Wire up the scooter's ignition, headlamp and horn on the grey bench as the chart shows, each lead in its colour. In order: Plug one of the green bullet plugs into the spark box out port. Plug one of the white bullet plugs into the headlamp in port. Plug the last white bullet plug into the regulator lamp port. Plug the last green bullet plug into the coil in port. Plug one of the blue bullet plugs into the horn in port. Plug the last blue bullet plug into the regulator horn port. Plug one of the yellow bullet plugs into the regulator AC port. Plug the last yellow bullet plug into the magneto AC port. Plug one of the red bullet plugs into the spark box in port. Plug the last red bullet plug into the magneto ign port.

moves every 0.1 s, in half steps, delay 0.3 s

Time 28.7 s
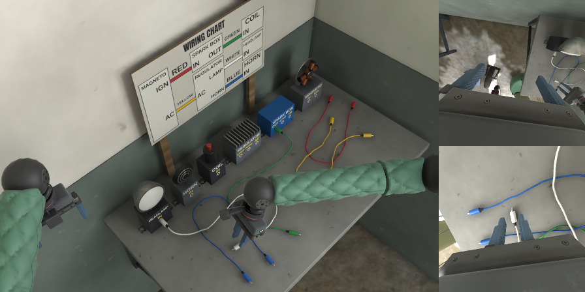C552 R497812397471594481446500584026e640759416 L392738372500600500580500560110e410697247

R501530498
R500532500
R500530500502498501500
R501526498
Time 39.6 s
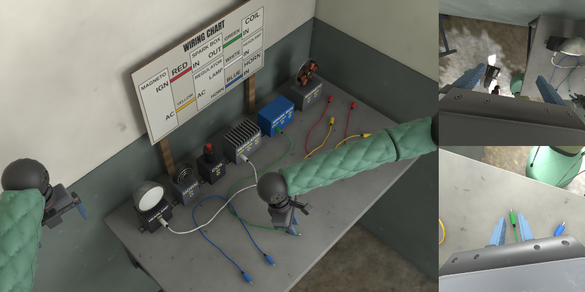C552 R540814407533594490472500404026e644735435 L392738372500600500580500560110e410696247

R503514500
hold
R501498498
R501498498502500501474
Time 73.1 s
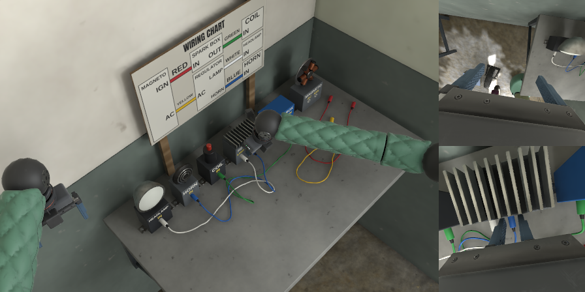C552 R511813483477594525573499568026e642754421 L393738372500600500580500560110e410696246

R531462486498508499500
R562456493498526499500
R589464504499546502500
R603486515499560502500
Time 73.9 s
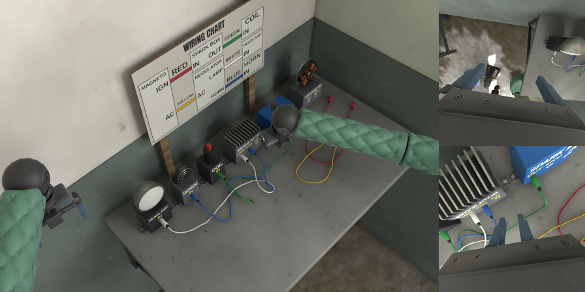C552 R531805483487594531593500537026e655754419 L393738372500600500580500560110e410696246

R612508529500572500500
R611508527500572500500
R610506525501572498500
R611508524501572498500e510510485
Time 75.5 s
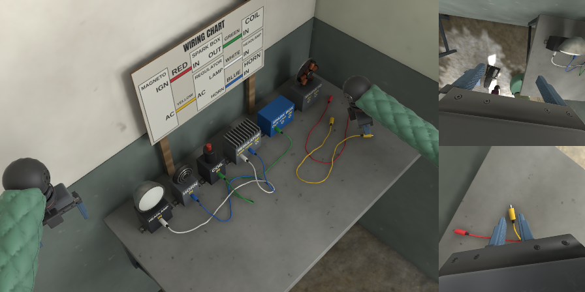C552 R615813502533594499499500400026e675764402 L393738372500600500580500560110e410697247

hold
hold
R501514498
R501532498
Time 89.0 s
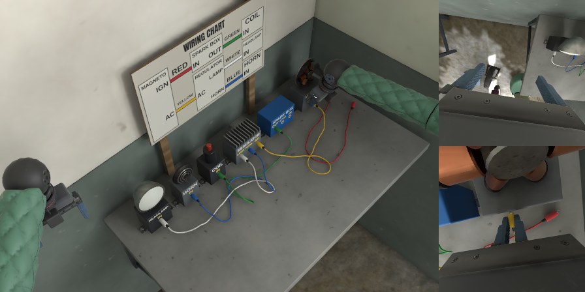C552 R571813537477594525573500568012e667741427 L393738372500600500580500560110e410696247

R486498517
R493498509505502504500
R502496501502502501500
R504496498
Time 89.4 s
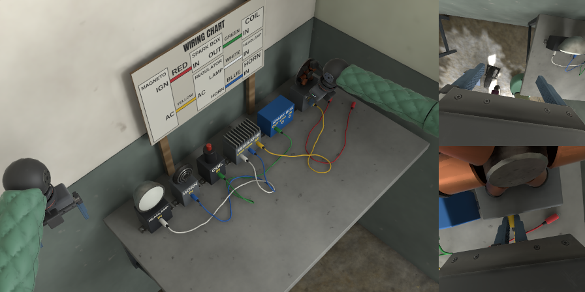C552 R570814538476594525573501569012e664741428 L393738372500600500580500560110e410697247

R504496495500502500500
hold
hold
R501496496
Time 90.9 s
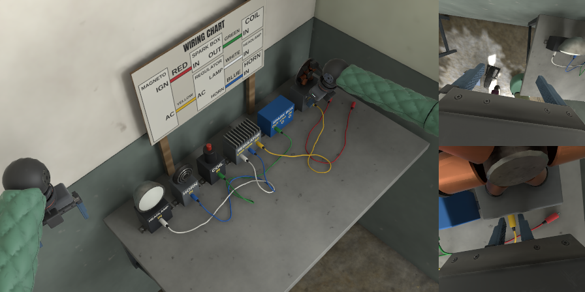C552 R571813538476594525574500568027e665741428 L393738372500600500580500560110e410696246

R516468487
R537456486500514500500
R560452486500532500500
R572470496500548500500
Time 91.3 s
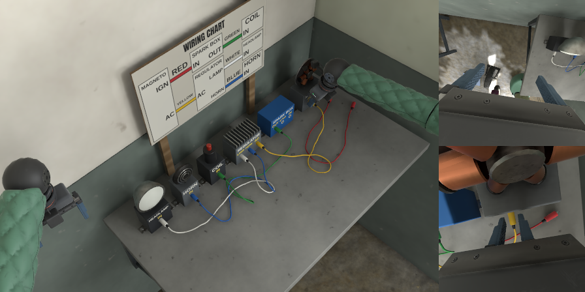C552 R571812537476594525574500568027e666741427 L393738372500600500580500560110e410697246

R576490507500560500500
R576506514500564500500
R576508517500566500500
R573508514500566500500
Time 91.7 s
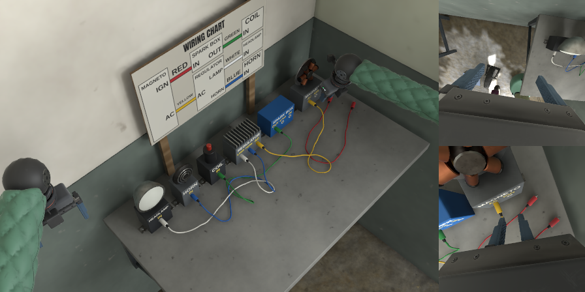C552 R583804535484594530589500546027e678739425 L393738372500600500580500560110e410696246

R574510510500566500500
R566514506500562500500
R556520506501556498500e469512504
R540518504501544498500
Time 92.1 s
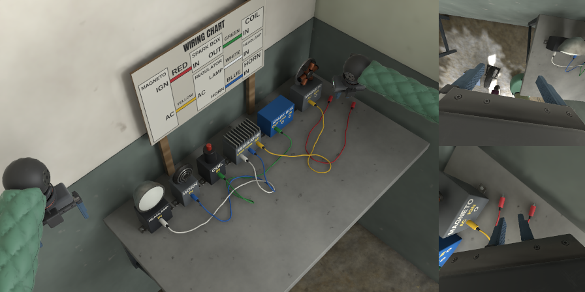C552 R599807538500594534600501499027e681741422 L393738373500600500580500560110e410697247

R529514502500532500500
R514506501500518500500
hold
hold
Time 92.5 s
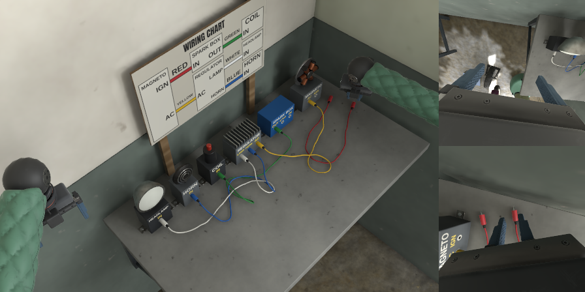C552 R610811540512594532593501462027e680743421 L393738372500600500580500560110e410697247

hold
hold
hold
R500496497
R498496496
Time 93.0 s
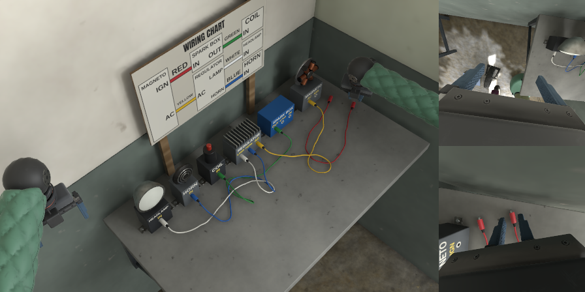C552 R611812540514594531591500458027e679744421 L393738372500600500580500560110e410697247

hold
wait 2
R501508498
R501522498
R501530498
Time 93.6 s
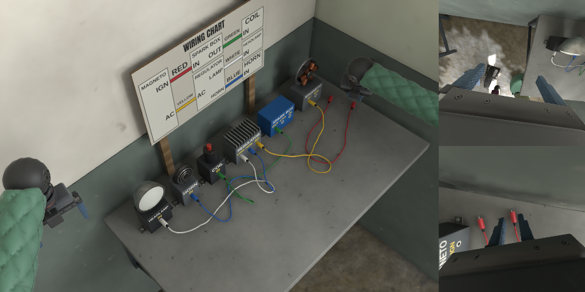C552 R611812540514594531591500458027e679744421 L393738372500600500580500560110e410697247

R501530498
R501528498
R502524497
R502514497
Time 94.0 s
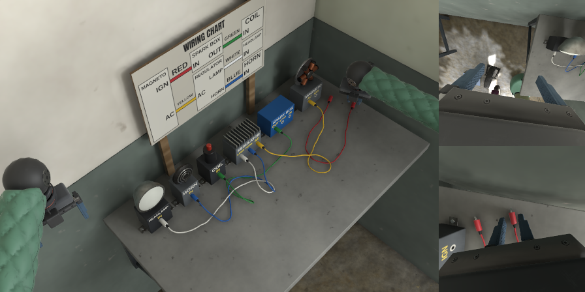C552 R611817540514594531591500458027e677745420 L393738372500600500580500560110e410697247

hold
hold
R500496497500500500474
hold
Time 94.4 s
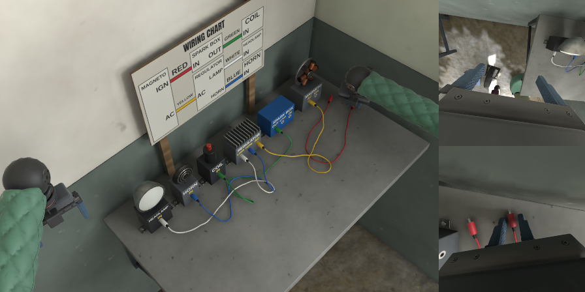C552 R611822540514594531591500458027e675747420 L393738372500600500580500560110e410697247

hold
R501496498
hold
hold
R501476498
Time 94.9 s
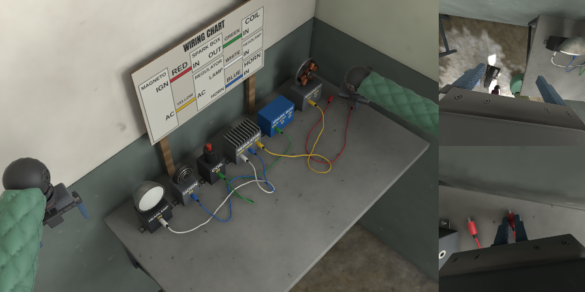C552 R611822540514594531591500458012e675747420 L393738372500600500580500560110e410697247

R501452498500498500500
R501422498500492500500
R498402496500482500500e521466519
R492384494500472500500
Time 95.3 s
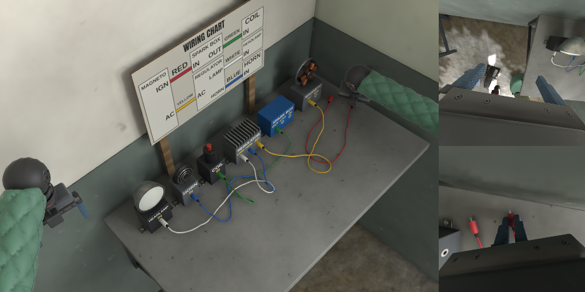C552 R611819540514594531591500458012e676747420 L393738372500600500580500560110e410697247

R477384487500462500500
R444416468500452500500
R413456449500448500500
R397494440498450499500
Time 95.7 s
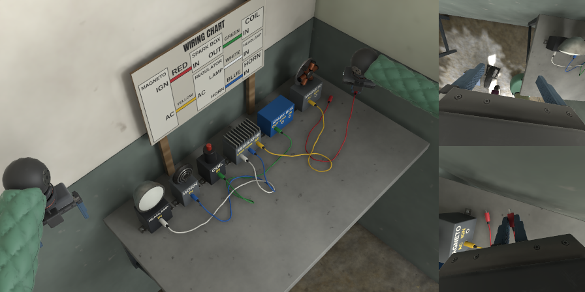C552 R609799539509594533596500473012e684740422 L393738372500600500580500560110e410696246

R391512438498450499500e459516506
R390528436499448502500e456520504
R397536437500446503500e453524501
R401550438499442502500e449526500
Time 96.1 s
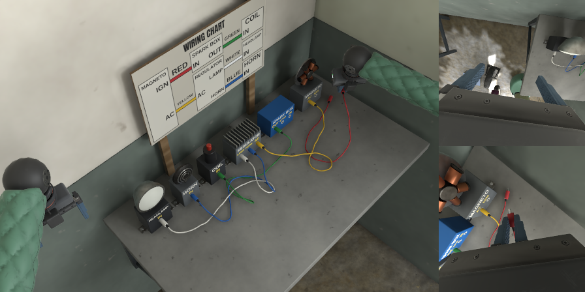C552 R591791530497594534600499510012e686738423 L393738372500600500580500560110e410697247

R405558443500440500500
R418558466500452500500
R427556486500464500500
R446544504499478502500
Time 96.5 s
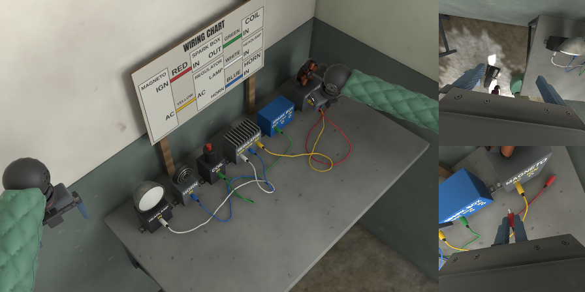C552 R569801517484594530587500549012e679741423 L393738372500600500580500560110e410697247

R467532512
R489512511502498501500
hold
hold
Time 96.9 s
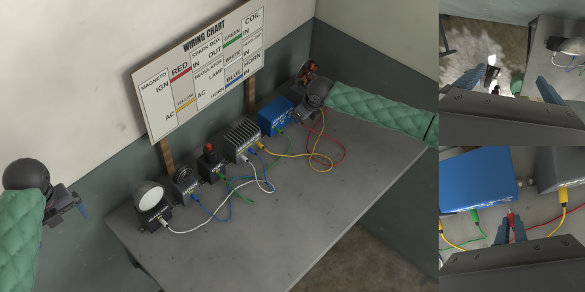C552 R555812515477594525574500568012e668746423 L393738372500600500580500560110e410697247

hold
hold
R502498501
R500498503
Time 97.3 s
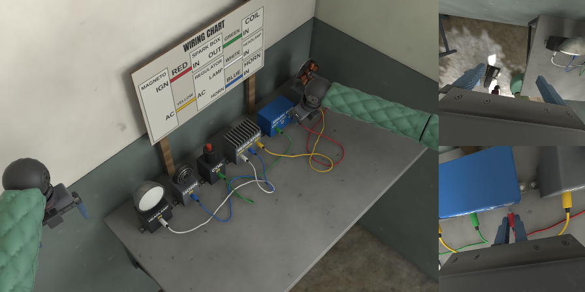C552 R553813516477594525573500568012e666746423 L393738372500600500580500560110e410697246

R498498506
R495496509500502500500
R493496509
R493496509
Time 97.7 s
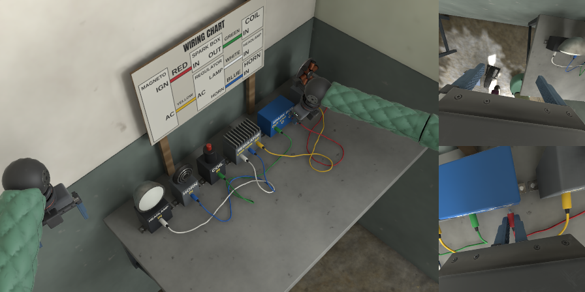C552 R553814517477594525573500568012e665746424 L393738372500600500580500560110e410697246

R489498511502500501500
R485498519505500504500
R481500524506500505500
R483500522506500505500
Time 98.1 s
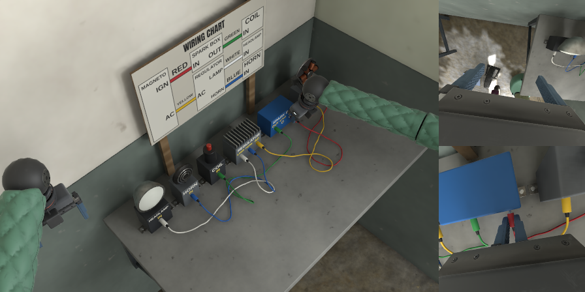C552 R552813518477594525574500568012e663746424 L393738372500600500580500560110e410697246

R484500523508500506500
R488500519506500505500
R497498510503502502500
R502498504502500501500
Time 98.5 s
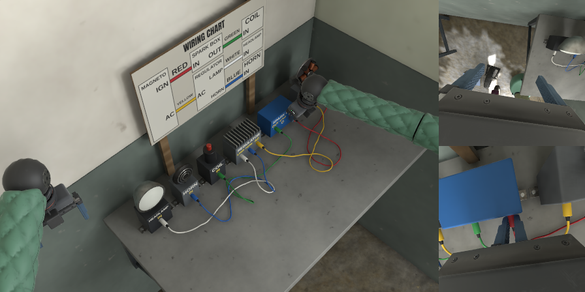C552 R551814520477594525574500568012e660746425 L393738372500600500580500560110e410697247

R503498500
R503498500502500501500
hold
hold
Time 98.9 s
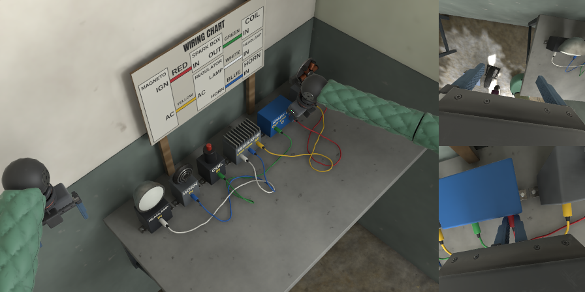C552 R551814520477594525573500568012e660746425 L392739373500600500580500560110e410697248

hold
hold
R501498498500500500515
hold
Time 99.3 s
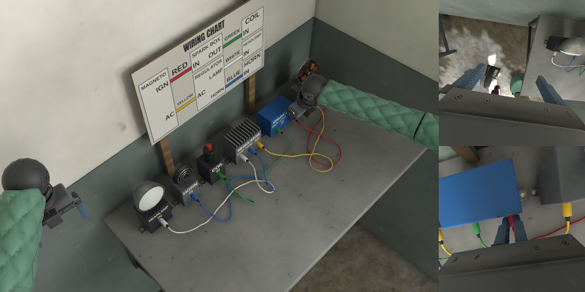C552 R551814520477594525573500568012e661746425 L393738372500600500580500560110e410697247

R503498500
hold
R507486495
R513468487
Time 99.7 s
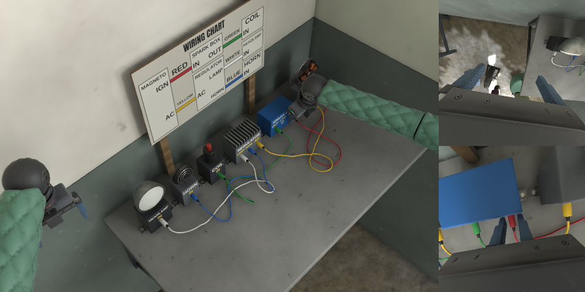C552 R551814520477594525573500568027e661746425 L393738372500600500580500560110e410697246

R533454493500510500509
R563454514500528500500
R589466542500544500513
R602488565500558500500e508488506
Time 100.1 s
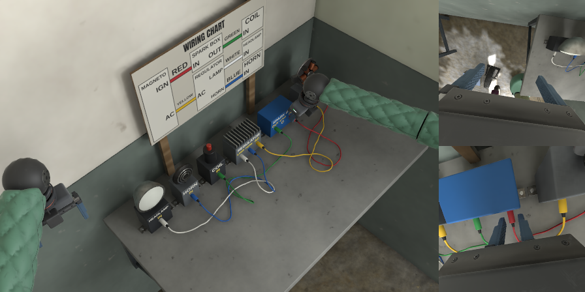C552 R552810518477594525574500567035e664746424 L393738372500600500580500560110e410697246

R608502580500564500514
R607506581500564500500
R603510576500564500508
R598516569500564500500
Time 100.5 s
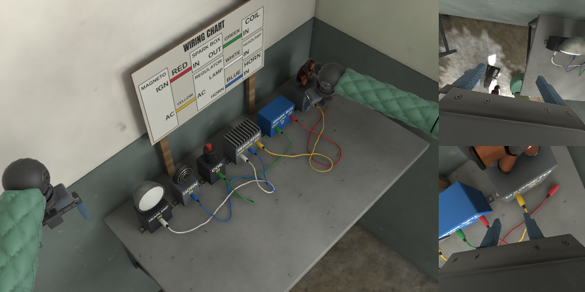C552 R571805528487594532593500538059e672743424 L393738372500600500580500560110e410697246

R579520555501554498500
R556524536501540498500
R530518516501522498500
R512506504501510498500
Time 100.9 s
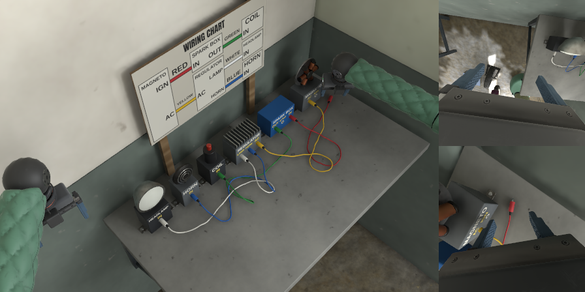C552 R593808544502594533600500492071e670742425 L393738372500600500580500560110e410697246

R503498500
hold
hold
R494518498502498501505
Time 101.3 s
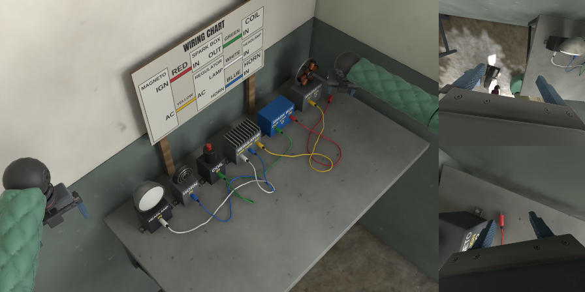C552 R598812548508594533597499477071e667743426 L393738372500600500580500560110e410697246

R491538498
R492546497
R498536499
R500522497
hold
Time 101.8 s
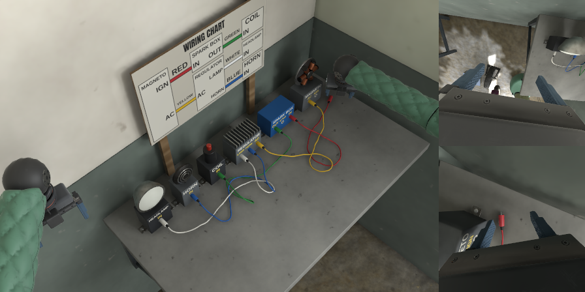C552 R597816548508594534598500478076e665744425 L393738372500600500580500560110e410697246

hold
R501496498500500500460
R501498498500500500460
R501498498500500500460
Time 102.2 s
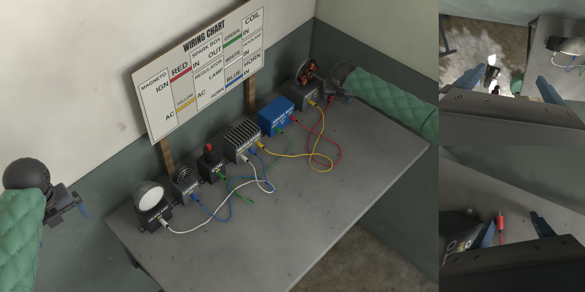C552 R597822548508594534598500478076e662745425 L393738372500600500580500560110e410696246

R501496498500500500460
R501496498500500500460
R501496498502500501465
hold
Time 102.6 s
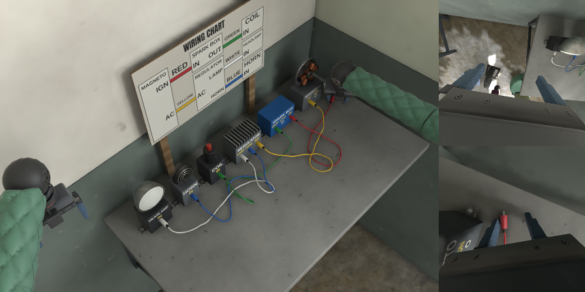C552 R597822548508594534598500478043e662745425 L393738372500600500580500560110e410697246

R502496497
hold
hold
hold
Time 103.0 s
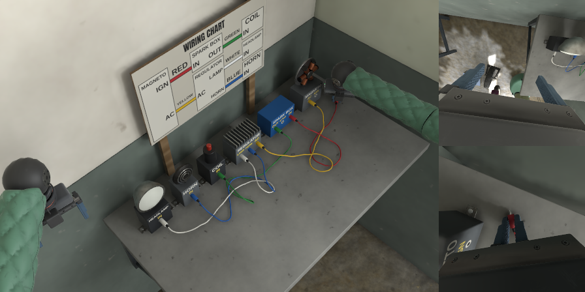C552 R597822548507594534598500478012e662746425 L393738372500600500580500560110e410697246

R500478497e484488513
R496456492500496500500
R490444484499476502500
R481444475497456500500
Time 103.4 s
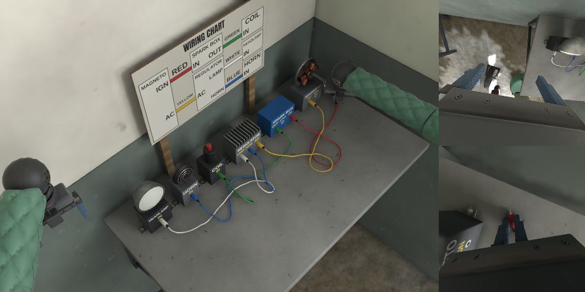C552 R597822548507594534598500478012e662746425 L393738372500600500580500560110e410697246

R478458473500442500500
R474474472500434500500
R471490472499430502500
R472494478499432502500
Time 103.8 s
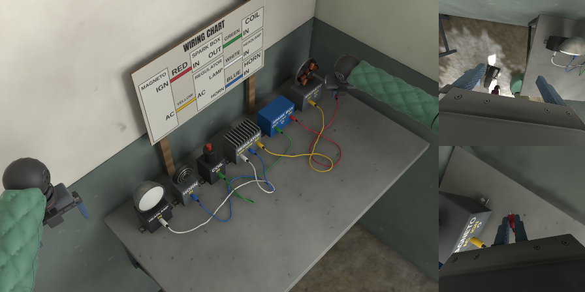C552 R593811545500594534600500500012e670742425 L393738372500600500580500560110e410696246

R466504481499434502500
R463510492500442500500
R466514504500464500500
R471518511500482500500
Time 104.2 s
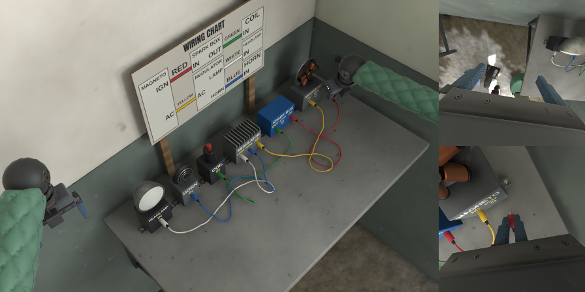C552 R587809540483594530588500548012e676740425 L393738372500600500580500560110e410697247

R483512509500492500500
hold
hold
hold
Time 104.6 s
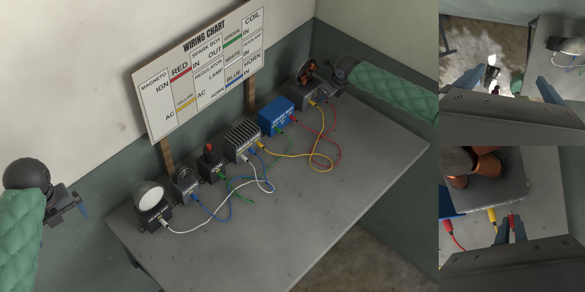C552 R580813541477594525574501567012e670740427 L393738373500600500580500560110e410697247

R500496500
R496496505500502497500
R492496507
R491496508
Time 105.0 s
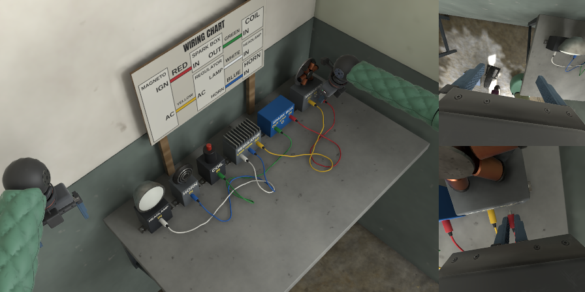C552 R580813542477594525573501568012e669740427 L393738372500600500580500560110e410696246

R491496511502500501500
R490496513503500502500
R485496516505500504500
R482498519506500505500
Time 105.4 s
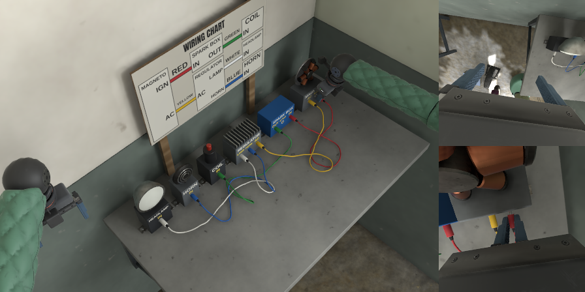C552 R578814543478594524574500567012e666739428 L393738372500600500580500560110e410697246

R485498516506500505500
hold
R497496508503502502500
R503496500500502500500
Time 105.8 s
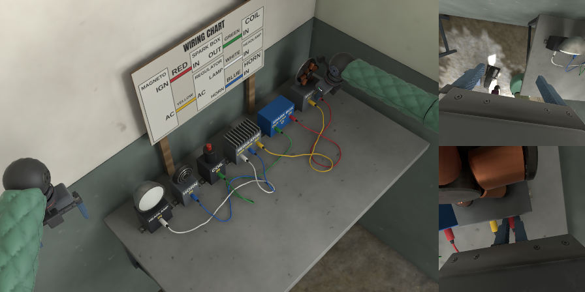C552 R577814545477594525574500568012e663739429 L393738372500600500580500560110e410696247

R505496497
R505496494500502500500
R503496492
hold
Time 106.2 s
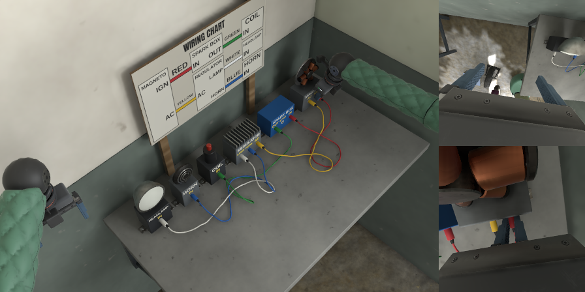C552 R577813545478594525574500568012e663739429 L393738373500600500580500560110e410697247

hold
hold
R501494496500500500500
hold
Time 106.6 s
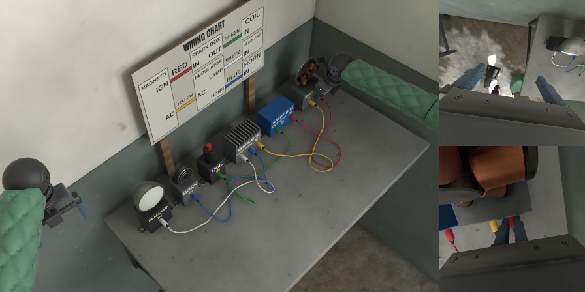C552 R577814545478594525574500567012e664740429 L393738372500600500580500560110e410696246

hold
hold
R504494495500500500514
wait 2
R502496497
